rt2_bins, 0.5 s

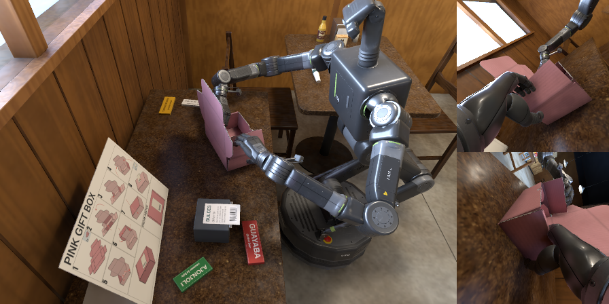R 584 -132 24, 43 36 -83, -30 92 25, 28, tips 15 25 124, 21 68 125, 4 68 125, -13 70 122, -27 72 109. L 509 130 115, 30 -53 -79, -18 78 -59, 52, tips 15 -13 124, 21 -79 125, 4 -81 125, -12 -81 121, -28 -83 110. Base. Camera 690 922 899, -10 -71 -70, -99 15 0

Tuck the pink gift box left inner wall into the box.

0 128 128 128 128 128 128 181 128 128 128 128 128 128 128 128 128 128 128 128 128 128 128 138 95 105 175 100 140 115 128 127 128 128 128 128 128 128 128 128 128 128 128 129 128 128 128 128
